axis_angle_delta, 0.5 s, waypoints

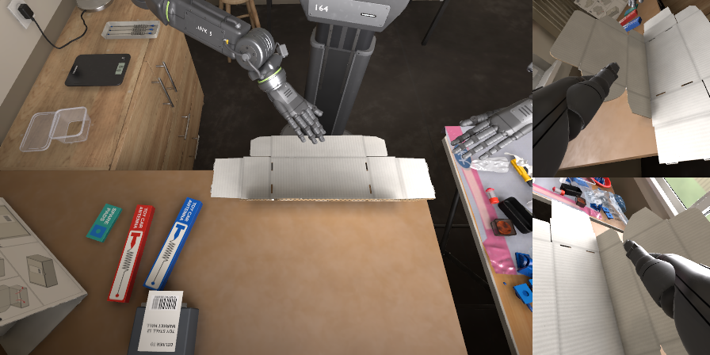R 397 -54 995, 4 8 -100, 42 90 8, 23, tips 46 88 62, 22 117 85, 3 129 86, -15 121 82, -33 103 72. L 355 358 1026, 6 -7 -100, -64 76 -9, 24, tips 47 -87 62, 22 -118 85, 4 -129 85, -15 -122 81, -34 -104 70. Base. Camera 833 26 1560, -43 -16 -89, -30 95 -3

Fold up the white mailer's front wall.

right position: -0.1 0.0 0.1; rotation: 0.63 -0.77 -0.08 0.1; gripper: 2.3; index: 0.0 0.2 -0.3; middle: 0.0 -0.1 0.0; ring: 0.0 0.0 0.0; little: 0.0 0.0 0.0
left position: -0.1 0.0 0.1; gripper: 2.4; thumb: 0.0 0.0 0.0; index: 0.0 -0.2 -0.3; middle: 0.0 -0.1 0.0; ring: 0.0 -0.1 -0.1; little: 0.0 0.0 0.1
base: -1.1 -5.5 7.1
